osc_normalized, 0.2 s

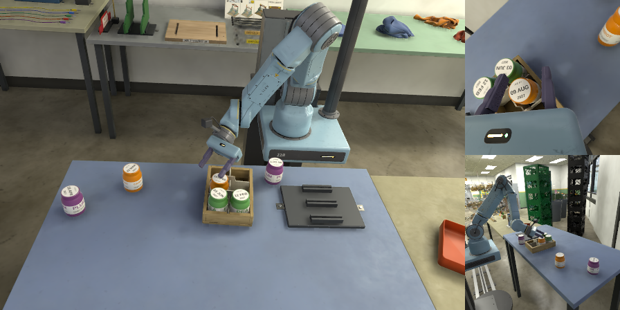R 443 -333 118, 70 -53 -47, -61 -79 -1, 59. Camera 1249 -328 803, -78 7 -63, 3 100 7

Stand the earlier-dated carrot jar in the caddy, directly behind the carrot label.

[-0.047, -0.270, 0.028, 0.049, 0.054, -0.096, -0.64]
